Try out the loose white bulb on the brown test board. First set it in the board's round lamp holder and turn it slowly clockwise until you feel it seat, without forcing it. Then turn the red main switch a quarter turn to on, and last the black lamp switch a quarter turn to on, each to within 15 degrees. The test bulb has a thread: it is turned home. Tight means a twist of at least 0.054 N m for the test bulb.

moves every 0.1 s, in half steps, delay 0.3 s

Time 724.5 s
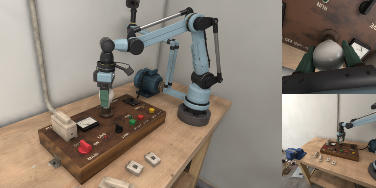C525 R472586409500600500483500402060

R503502499500584500500
R503502499500584500500
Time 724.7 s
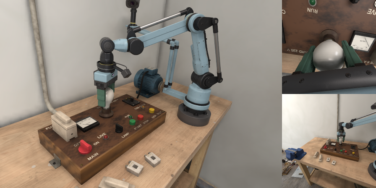C525 R472586409500600500453500412060

R503502499500584500500
R504502497500584500500
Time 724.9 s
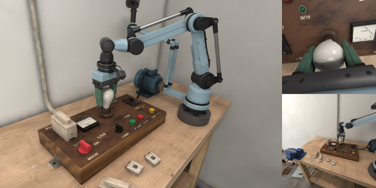C525 R472586409500600500429500429060

R504502497500584500500
R504502497500584500500
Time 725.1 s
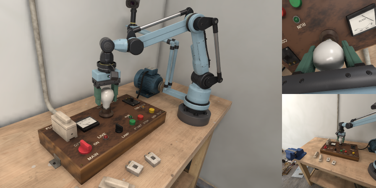C525 R472586409500600500411500454060

R502502496500584500500
R502500496500584500500
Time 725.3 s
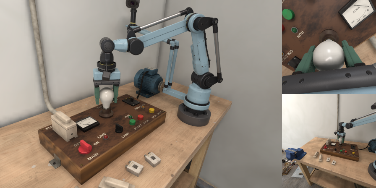C525 R472586409500600501402500482060

R502500496500584500500
R501500498500582500500
